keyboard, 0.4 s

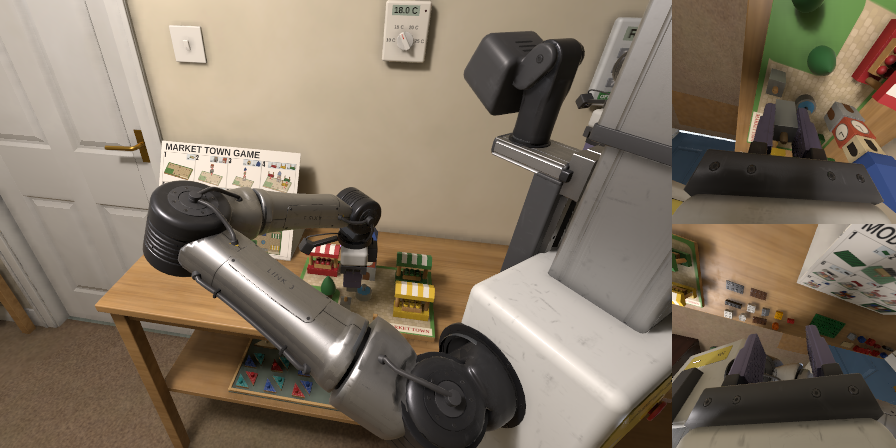R 543 308 689, 0 100 0, 94 0 33, 51. L 44 553 606, -1 100 0, 4 0 100, 23. Base. Camera 676, 1 56 83, 100 -1 0

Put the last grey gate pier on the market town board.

L> d47 f43 s22 e6 x8
